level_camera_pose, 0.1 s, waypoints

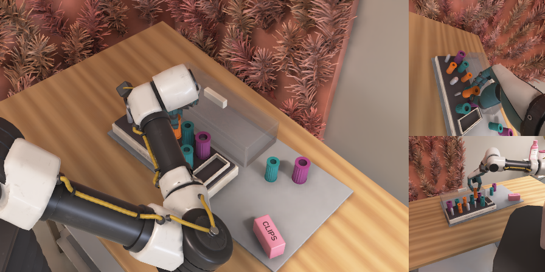R -61 876 817, 0 100 0, 1 0 100, 16, tips 14 28 124, 24 60 126, 6 60 125, -10 42 56, -22 42 51. Base. Camera 1875, 0 75 66, 100 -1 0
R485719454500600500501500600016t500500500i500500500m500500500r500500500l500500500 B500500500

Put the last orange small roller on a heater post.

R482722454500600500498500600001t503522493i498488495m500491496 B501500501
